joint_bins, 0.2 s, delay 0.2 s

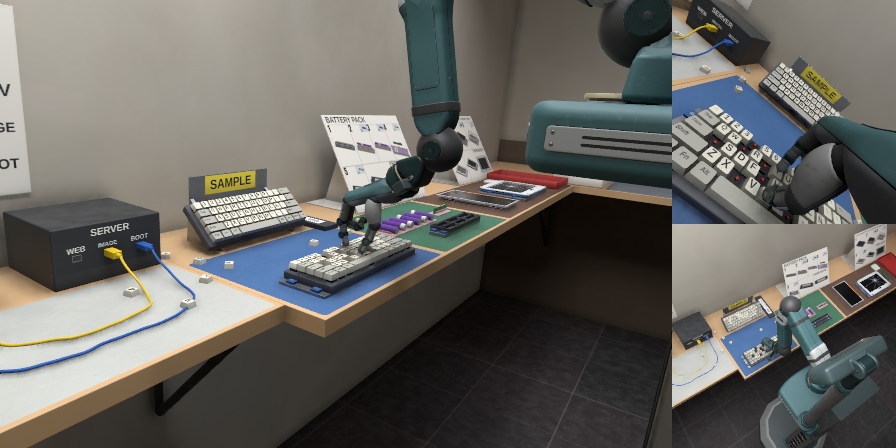R joints -3 55 137 -57 4, 463 36 875, 14 5 -99, 99 -1 14, 11, tips 15 28 125, 15 65 125, 6 44 74. Torso joints 770. Camera -23 775 1138, 56 -79 -25, -80 -59 6

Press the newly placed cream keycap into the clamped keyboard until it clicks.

128 129 127 128 128 31 128 128 128 128 128 128 128 128 128 128
